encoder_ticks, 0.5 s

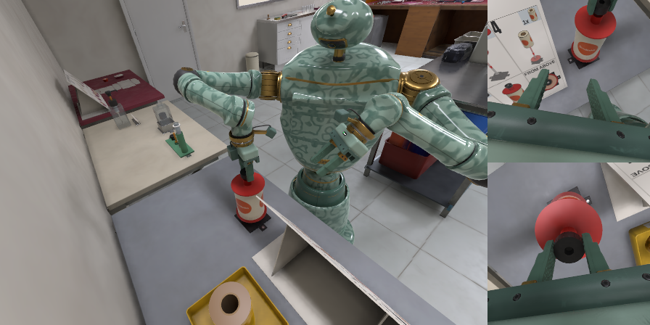R joints 126 51 -107 117 -107 102 -102, 448 -221 984, 0 1 -100, 73 68 0, 38. L joints 82 31 -58 132 96 -93 -132, 422 -11 1033, 31 -64 -70, -94 -32 -12, 56. Torso joints 248. Base. Camera 938 -4 1457, -71 -32 -63, -34 94 -10
3485,2630,829,3382,833,3213,889,38,2981,2395,1392,3555,3144,985,547,56,248,0,0,2048

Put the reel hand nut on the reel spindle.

3438,2635,879,3387,787,3252,1652,0,2980,2395,1391,3555,3143,986,546,56,248,0,0,2048
